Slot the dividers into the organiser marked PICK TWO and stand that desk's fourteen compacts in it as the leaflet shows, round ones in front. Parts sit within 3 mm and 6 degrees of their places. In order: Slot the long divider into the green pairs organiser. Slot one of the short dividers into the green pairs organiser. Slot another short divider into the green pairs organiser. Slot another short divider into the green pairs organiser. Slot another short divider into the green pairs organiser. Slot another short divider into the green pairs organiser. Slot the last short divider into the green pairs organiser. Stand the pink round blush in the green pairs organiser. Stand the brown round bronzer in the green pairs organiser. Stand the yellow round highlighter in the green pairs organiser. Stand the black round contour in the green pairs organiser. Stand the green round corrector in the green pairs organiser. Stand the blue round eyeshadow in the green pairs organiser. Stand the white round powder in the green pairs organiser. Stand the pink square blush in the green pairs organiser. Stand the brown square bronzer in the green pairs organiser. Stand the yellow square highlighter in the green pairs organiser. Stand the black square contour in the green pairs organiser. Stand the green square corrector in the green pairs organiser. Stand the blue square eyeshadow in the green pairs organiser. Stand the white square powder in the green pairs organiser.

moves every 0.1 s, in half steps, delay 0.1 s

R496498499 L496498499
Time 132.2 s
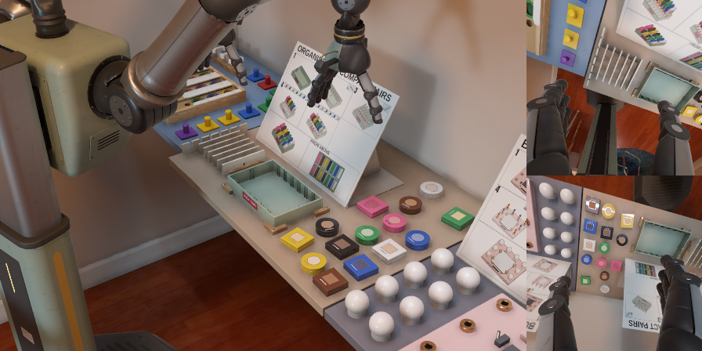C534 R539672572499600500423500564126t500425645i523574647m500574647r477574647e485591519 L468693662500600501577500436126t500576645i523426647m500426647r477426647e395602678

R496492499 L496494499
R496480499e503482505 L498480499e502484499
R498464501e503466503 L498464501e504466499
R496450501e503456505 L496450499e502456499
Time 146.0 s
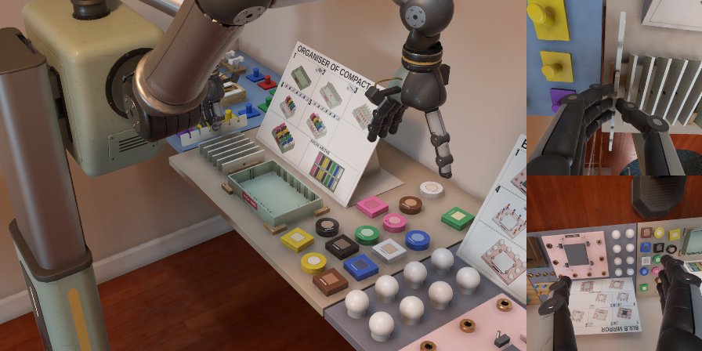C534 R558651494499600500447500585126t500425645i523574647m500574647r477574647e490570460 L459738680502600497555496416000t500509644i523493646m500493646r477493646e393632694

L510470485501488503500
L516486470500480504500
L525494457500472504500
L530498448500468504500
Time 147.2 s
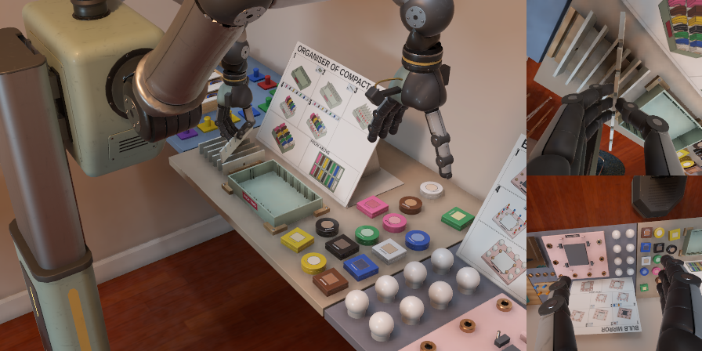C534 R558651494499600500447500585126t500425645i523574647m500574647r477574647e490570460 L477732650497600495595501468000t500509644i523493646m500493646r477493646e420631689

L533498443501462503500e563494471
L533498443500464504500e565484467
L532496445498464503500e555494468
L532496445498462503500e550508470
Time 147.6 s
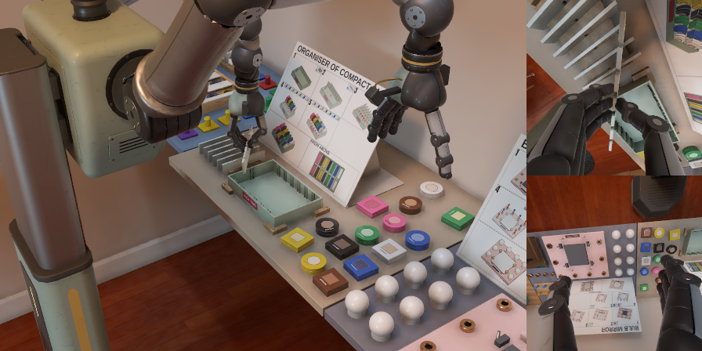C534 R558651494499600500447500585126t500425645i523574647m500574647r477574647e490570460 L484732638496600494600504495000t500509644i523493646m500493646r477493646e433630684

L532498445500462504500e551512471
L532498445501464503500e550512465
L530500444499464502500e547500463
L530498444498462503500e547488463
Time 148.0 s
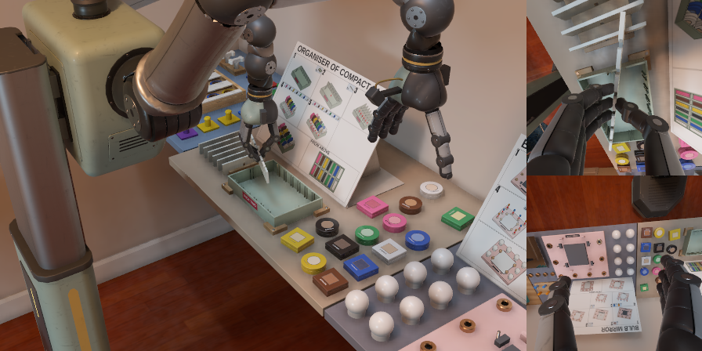C534 R558651494499600500447499584126t500425645i523574647m500574647r477574647e490570460 L492732625495600492597506524000t500509644i523493646m500493646r477493646e443632677

L531494446498464503500
L528498451501468503500
L521504459501472503500
L514502473500482500500
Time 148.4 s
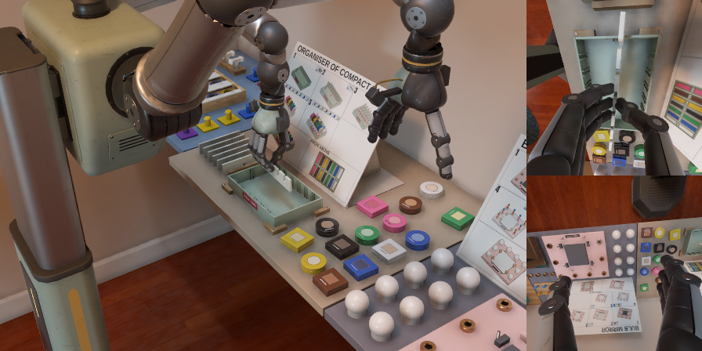C534 R558651494499600500447499584126t500425645i523574647m500574647r477574647e490569460 L499732614495599491587509548000t500509644i523493646m500493646r477493646e453631669

L505506489498492499500
L499506497
L497504501500498500500
hold
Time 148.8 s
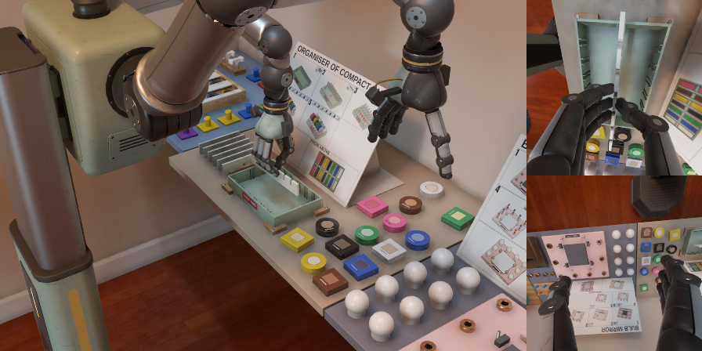C534 R558651494499600500447499585126t500425645i523574647m500574647r477574647e490569460 L501733612495599490584509553000t500509644i523493646m500493646r477493646e455633667

L498500499
Lt500477487i500514493m500514493r500514493
L497500501
hold
hold
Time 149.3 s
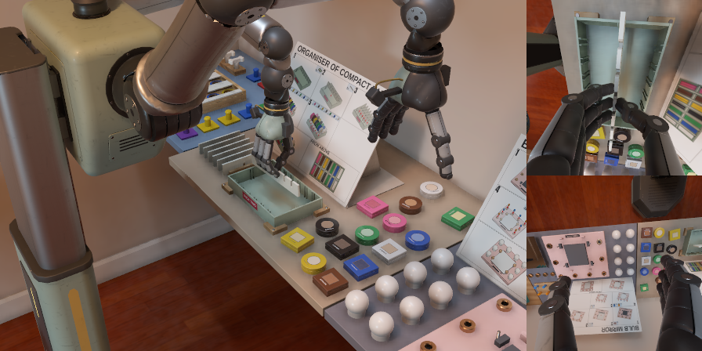C534 R558651494499600500447499585126t500425645i523574647m500574647r477574647e490569460 L501734611495599490584509553000t500509644i523493646m500493646r477493646e456634666

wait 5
L496500502
hold
hold
L497498501
hold
hold
L496502500
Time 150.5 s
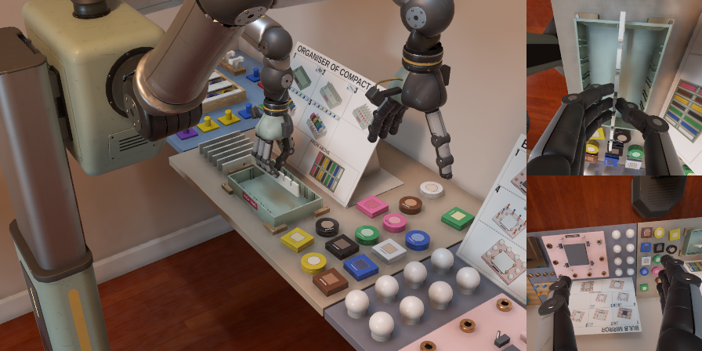C534 R558651494499600500447499585126t500425645i523574647m500574647r477574647e490569460 L501734612495599490584509553000t500509644i523493646m500493646r477493646e455634667

L494506499
L493510496499500497500
L493510496
L494508499
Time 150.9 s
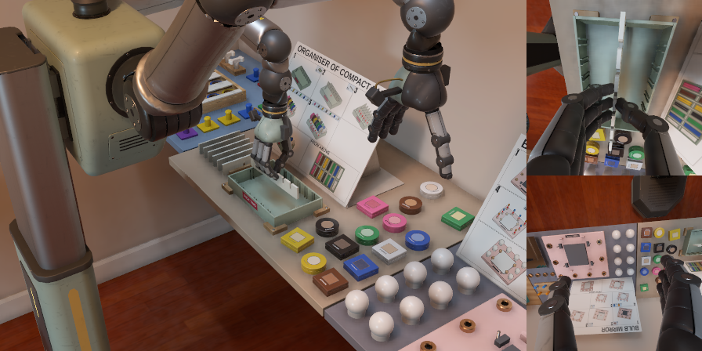C534 R558651494499600500447499585126t500425645i523574647m500574647r477574647e490569460 L500736611496599490584509553000t500509644i523493646m500493646r477493646e455635667

L497508501
L499508502
L498508499
L498508499
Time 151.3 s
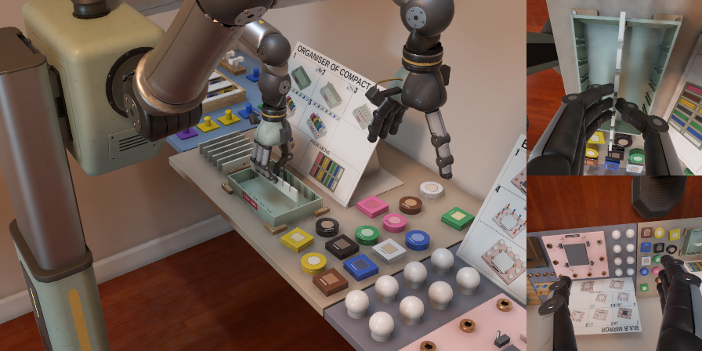C534 R558651494499600500447499585126t500425645i523574647m500574647r477574647e490569460 L500738611496599490584509553000t500509644i523493646m500493646r477493646e455636667

L497508501
L495504504
L494502506
L495504504502500501500
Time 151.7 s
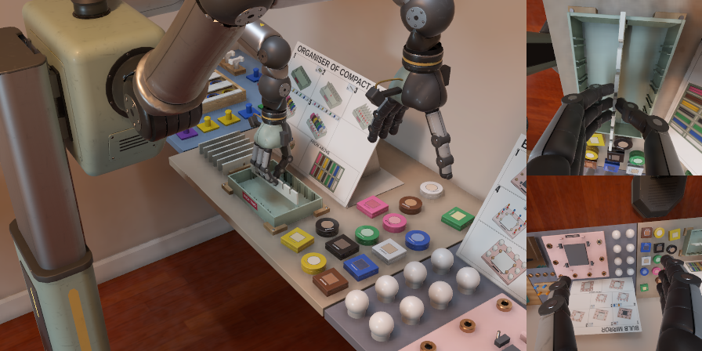C534 R558651494499600500447499585126t500425645i523574647m500574647r477574647e490569460 L500740611496599490584509553000t500509644i523493646m500493646r477493646e455637667

L496506502503500502500
L496508502505500503500
L496508502505500503500
L497510501505500503500
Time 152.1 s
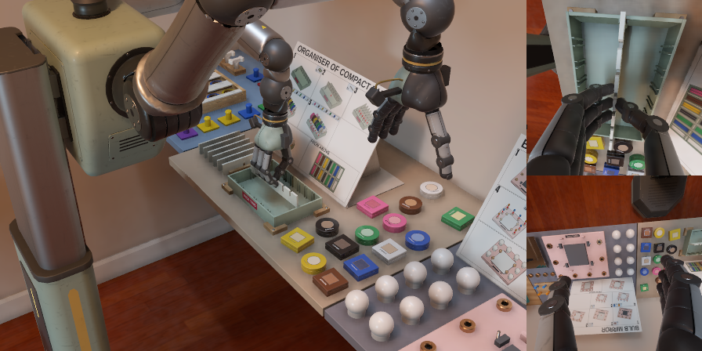C534 R558651494499600500447499585126t500425645i523574647m500574647r477574647e490569460 L500741611495600492584509554000t500509644i523493646m500493646r477493646e456638665

L497510498
L497510498503500502500
L498510499
L498510499
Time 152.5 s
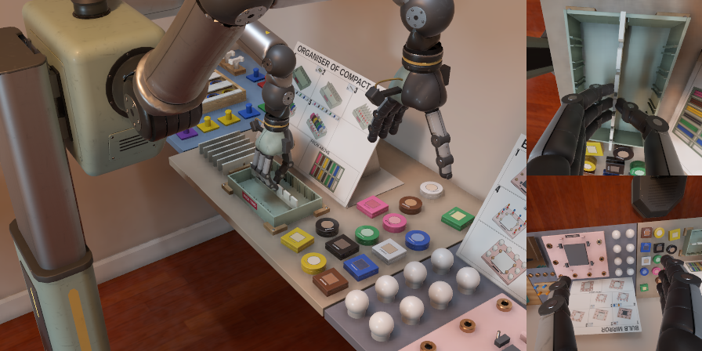C534 R558651494499600500447500584126t500425645i523574647m500574647r477574647e490569460 L500743611493600495584509554000t500509644i523493646m500493646r477493646e459639663

L498510499
L497508501
L497508501
L497508501
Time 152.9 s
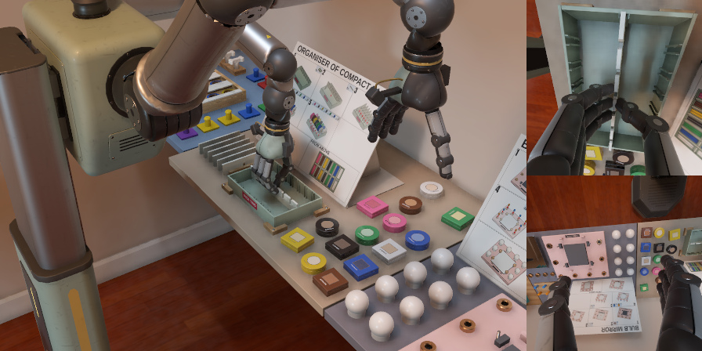C534 R558651494499600500447499584126t500425645i523574647m500574647r477574647e490569460 L500746611493600495584509554000t500509644i523493646m500493646r477493646e459640662

L497508501
hold
hold
hold
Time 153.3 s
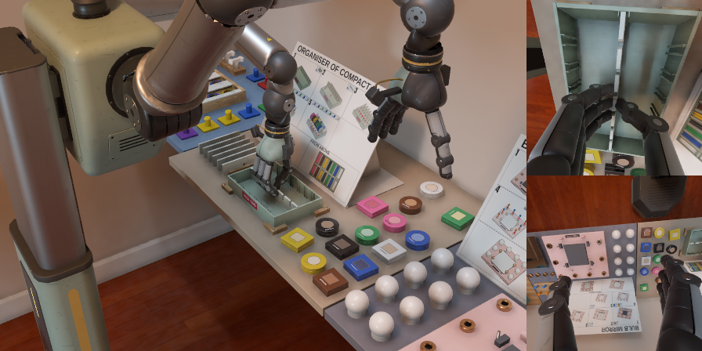C534 R558651494499600500447499585126t500425645i523574647m500574647r477574647e490569460 L500747611493600495584509554000t500509644i523493646m500493646r477493646e459642661

Lt500486493i500508496m500509496r500509496
Lt500498499i500502499m500502499r500502499
Lt500501500i500499500m500499500r500499500
hold
Lt500500499i500499500m500499500r500499500
Lt500500499i500499500m500499500r500499500
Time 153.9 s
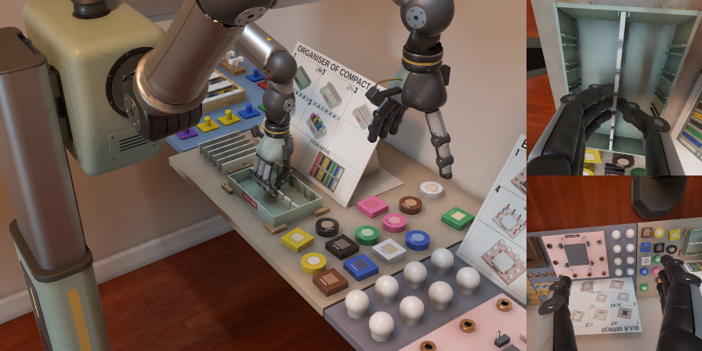C534 R558651494499600500447499585126t500425645i523574647m500574647r477574647e490569460 L500747611493600495584509554004t500512644i523491646m500491646r477491646e459642661

Lt500502500i500498500m500498500r500498500
Lt500502500
hold
Li500498500m500498500r500498500
hold
Li500498500
Lm500499500r500499500
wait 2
L497482501
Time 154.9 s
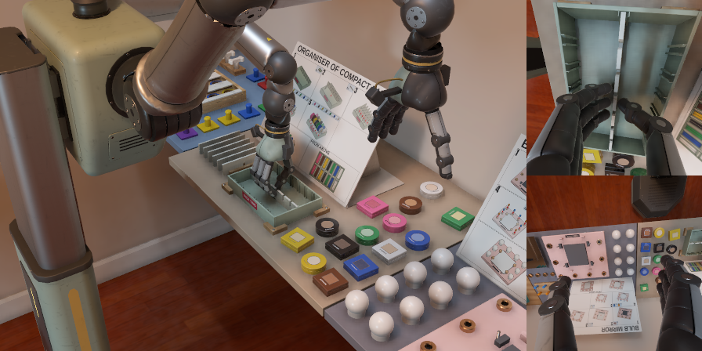C534 R558651494499600500447499585126t500425645i523574647m500574647r477574647e490569460 L500747611493600495584509554009t500514644i523487646m500488646r477488646e459642661

L497464501
L497462505500502500500
L495470508500506500500
L490480515498510499500
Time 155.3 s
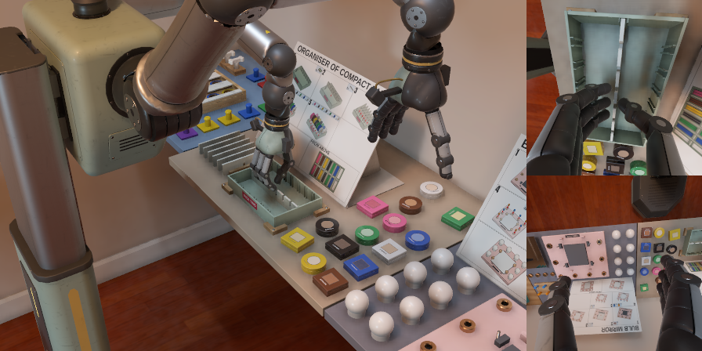C534 R558651494499600500447499585126t500425645i523574647m500574647r477574647e490569460 L500742611493600495584509553009t500514644i523487646m500487646r477487646e459638663

L486486522499514497500
L479494537499524497500
L475498548499532497500
L472500553499536497500e471482531
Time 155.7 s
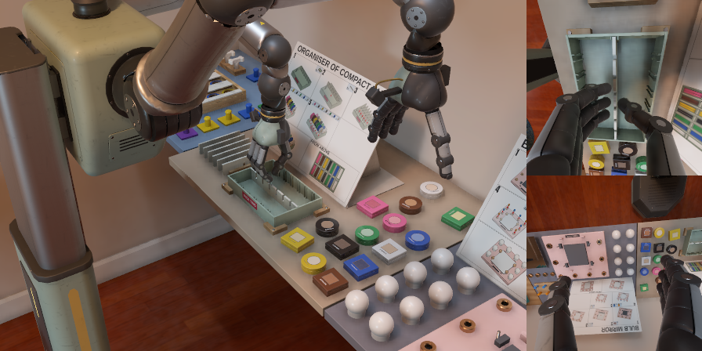C534 R558651494499600500447499585126t500425645i523574647m500574647r477574647e490569460 L498739616494600495590508543009t500514644i523487646m500487646r477487646e455635667

L472498556499538497500e469476530
L472498556499538497500
L471500555499536497500
L471500555500536496500
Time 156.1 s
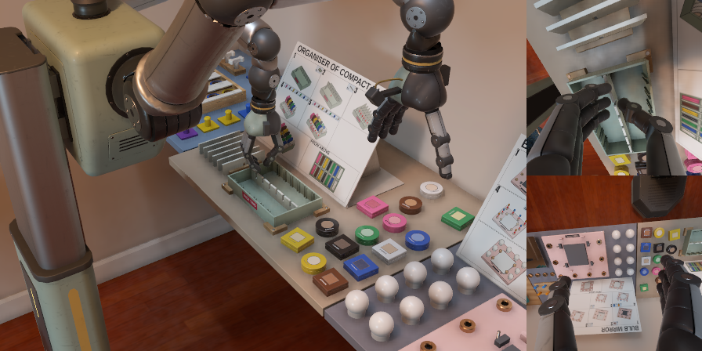C534 R558651494499600500447499584126t500425645i523574647m500574647r477574647e490570460 L492739628494600497598506516009t500514644i523487646m500487646r477487646e448631674

L471500555500536496500
L472500556499536497500
L471500555498538496500
L471500555498536496500
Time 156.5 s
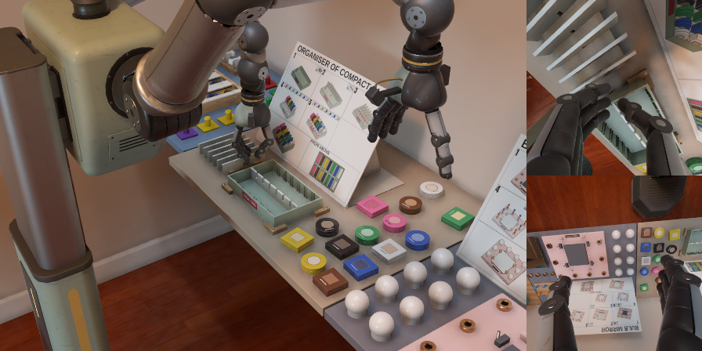C534 R558651494499600500447499585126t500425645i523574647m500574647r477574647e490569460 L486739640496600498599504489009t500514644i523487646m500487646r477487646e439629680

L472498553499536497500
L472500553499536497500
L473500554500536496500
L472498556500536496500e451500521
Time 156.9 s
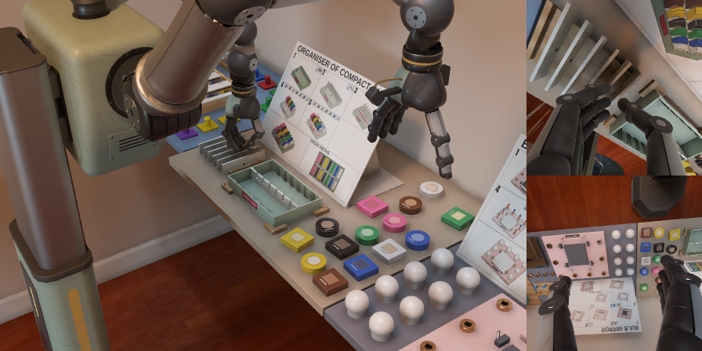C534 R558651494499600500447499585126t500425645i523574647m500574647r477574647e490570460 L480739652498600498593501462009t500514644i523487646m500487646r477487646e429627686

L472498556499538497500e450508520
L471500555499538497500e448508519
L471500555500536496500e447514517
L472500556500536496500e448510515
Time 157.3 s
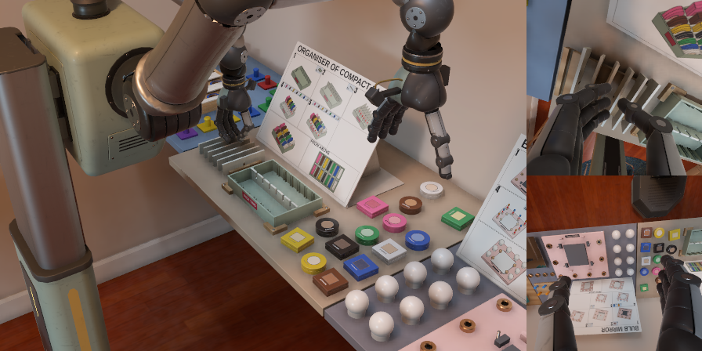C534 R558651494499600500447499585126t500425645i523574647m500574647r477574647e490570460 L475739664500600498578499438009t500514644i523487646m500487646r477487646e417627690

L473500551499536497500e455500512
L478498543499530497500
L485498531499522497500e472504506
L488500519500514500500e483514504
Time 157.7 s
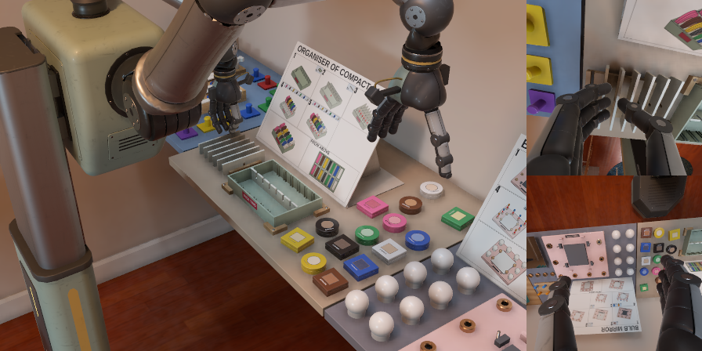C534 R558651494499600500447500585126t500425645i523574647m500574647r477574647e490569460 L469739675502600497560497420009t500514644i523487646m500487646r477487646e407628693

L491500511500508500500e489512503
hold
L499498502
hold
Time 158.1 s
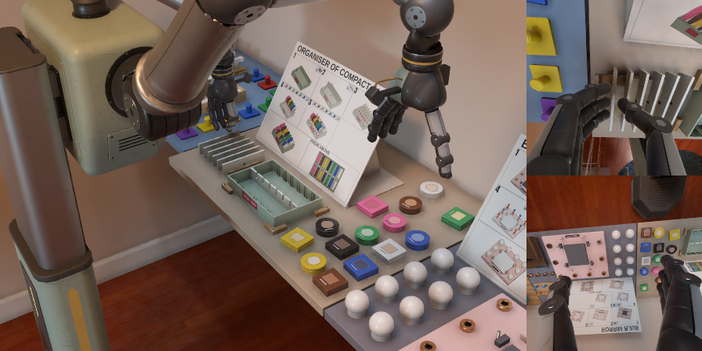C534 R558651494499600500447500585126t500425645i523574647m500574647r477574647e490569460 L468740678502600497554496416009t500514644i523487646m500487646r477487646e404630693

hold
hold
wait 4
L486510492
L475520487
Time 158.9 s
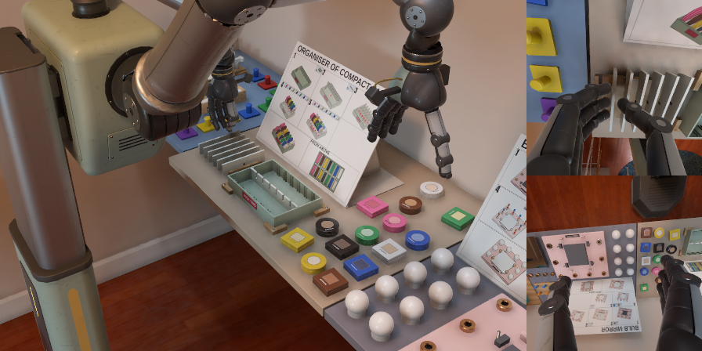C534 R558651494499600500447500585126t500425645i523574647m500574647r477574647e490569460 L468740678502600497554497416009t500514644i523487646m500487646r477487646e404630693

L478526491
L489524498
L496520502
L496516502
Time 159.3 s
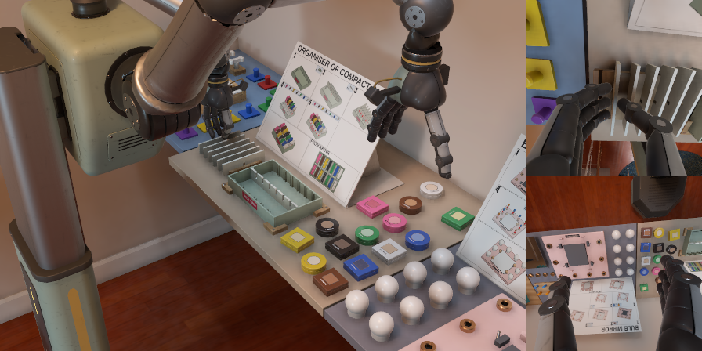C534 R558651494499600500447500585126t500425645i523574647m500574647r477574647e490569460 L464745676502600497554497416009t500514644i523487646m500487646r477487646e402633693

L496510502
hold
L497500501
hold
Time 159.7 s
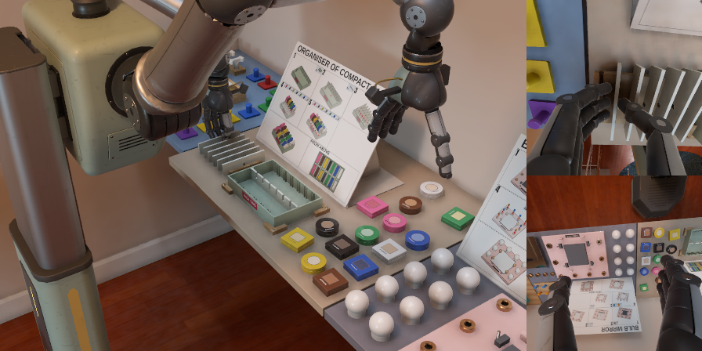C534 R558651494499600500447500585126t500425645i523574647m500574647r477574647e490569460 L464747677502600497554497416009t500514644i523487646m500487646r477487646e403634693

hold
hold
Lt500498500i500503500m500503500r500503500
Lt500496500i500504500m500504500r500504500
L499498497i500504500m500504500r500504500
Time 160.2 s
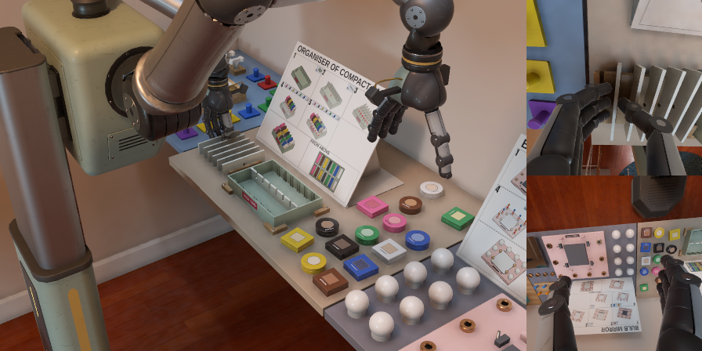C534 R558651494499600500447500585126t500425645i523574647m500574647r477574647e490569460 L464747677502600497554497416009t500514644i523488646m500488646r477488646e403634693

Lt500499500i500504500m500505500r500505500
Lt500502500i500504500m500505500r500505500
Li500505500m500499500r500500499
Lt500494498i500502499m500501499r500502499
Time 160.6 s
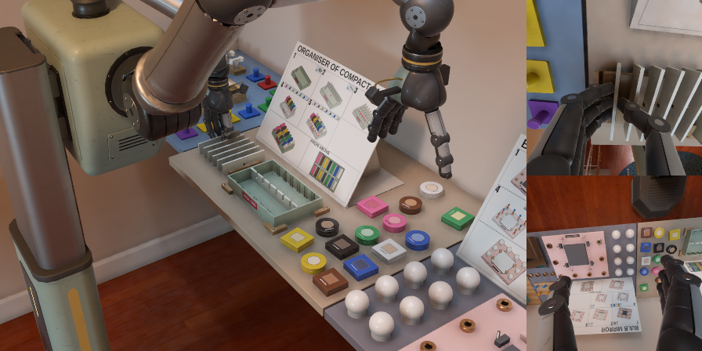C534 R558651494499600500447500585126t500425645i523574647m500574647r477574647e490569460 L464747676502600497554497416003t500513645i523492647m500492647r477492647e403634693

Lt500483493i500505497m500507497r500505498
Lt500475487i500509495m500512495r500512495
Lt500475486i500512494m500514494r500514494
Li500513493m500514493r500515493
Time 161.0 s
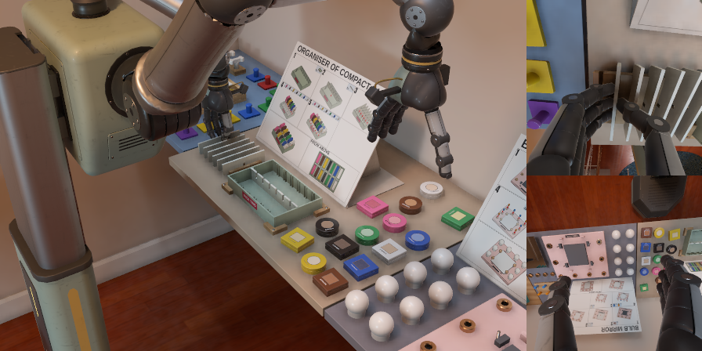C534 R558651494499600500447500585126t500425645i523574647m500574647r477574647e490569460 L464747676502600497554497416000t500510644i523493646m500493646r477493646e403634693

L499500497i500513494
hold
L499500497
L499500497
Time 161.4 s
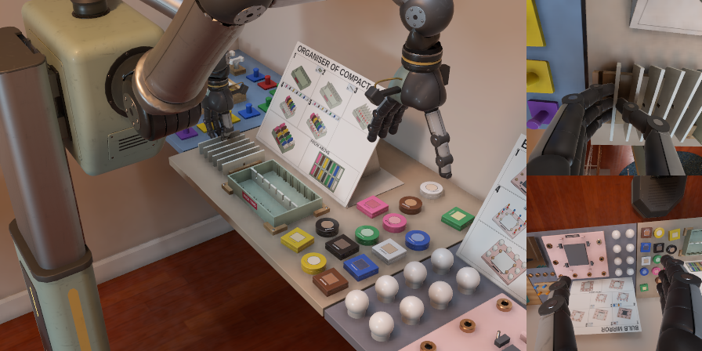C534 R558651494499600500447500585126t500425645i523574647m500574647r477574647e490569460 L464747676502600497554497416000t500510644i523493646m500493646r477493646e403634693

hold
L499502497
hold
hold
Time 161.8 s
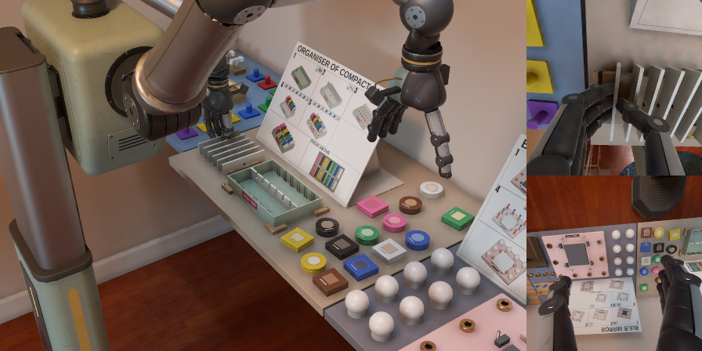C534 R558651494499600500447500585126t500425645i523574647m500574647r477574647e490569460 L464747676502600497554497416000t500510644i523493646m500493646r477493646e403634693

L498484499
L498464499
L499442497
L499434494
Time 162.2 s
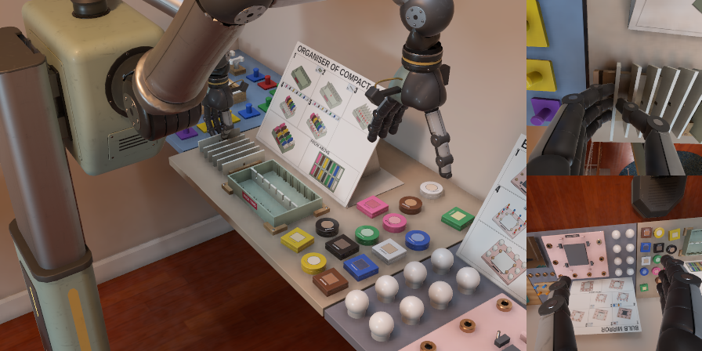C534 R558651495499600500447500585126t500425645i523574647m500574647r477574647e490569460 L464744676502600497554497416000t500510644i523493646m500493646r477493646e402632693

L504448490
L507470485
L516486470501502503500
L527494453
